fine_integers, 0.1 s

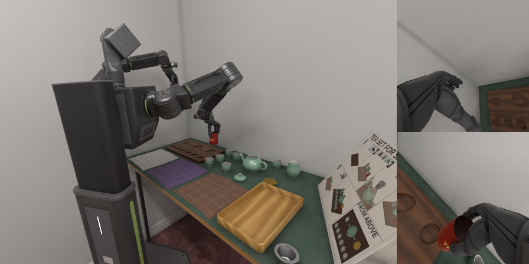R 521 -282 143, -1 -1 -100, 91 -41 0, 50, tips 13 8 105, 20 71 105, 5 71 105, -9 36 47, -18 35 43. L 569 -17 455, 0 0 -100, -100 0 0, 81, tips 13 10 103, 18 -89 104, 3 -90 105, -11 -90 102, -24 -88 86. Base. Camera -581 -550 483, 91 31 -27, 30 -95 -6
52141,-28198,14311,26404,16982,-178,4986,1266,835,10471,1973,7082,10539,502,7081,10518,-887,3602,4710,-1837,3486,4272,56864,-1712,45520,-22215,22209,43,8060,1265,1034,10330,1774,-8905,10425,335,-8955,10524,-1054,-9011,10210,-2367,-8788,8574,0,0,0

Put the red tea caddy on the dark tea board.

54194,-25689,11215,26298,17205,-58,3524,1361,2439,10330,1907,6316,10443,509,6216,10322,-906,3626,4702,-1805,3487,4268,56829,-1753,45520,-22207,22208,20,8060,1265,1034,10330,1774,-8905,10425,335,-8955,10524,-1054,-9011,10210,-2367,-8788,8574,18,0,0
